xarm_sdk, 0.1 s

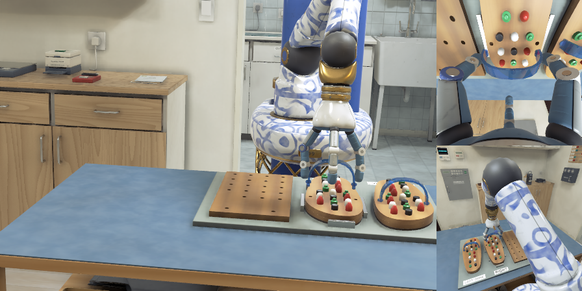R 603 78 895, 18 0 -98, 49 87 9, 114, tips 0 -58 150, 55 35 149, -62 36 147. Base. Camera 1938 19 1269, -96 -13 -24, -14 99 3
arm.set_servo_cartesian([602.6, 78.1, 895.2, 174.9, 9.3, 149.8])
arm.set_gripper_position(680)
arm.move_thumb(0.0, -57.7, 149.5)
arm.move_index(54.8, 34.6, 148.7)
arm.move_middle(-62.4, 35.9, 146.7)
base.move(0.0, 0.0, 0.0)

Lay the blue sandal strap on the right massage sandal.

arm.set_servo_cartesian([600.1, 84.6, 885.5, 174.9, 9.0, 149.9])
arm.set_gripper_position(591)
arm.move_thumb(0.0, -52.1, 149.7)
arm.move_index(50.1, 28.9, 149.7)
arm.move_middle(-62.7, 36.0, 146.6)
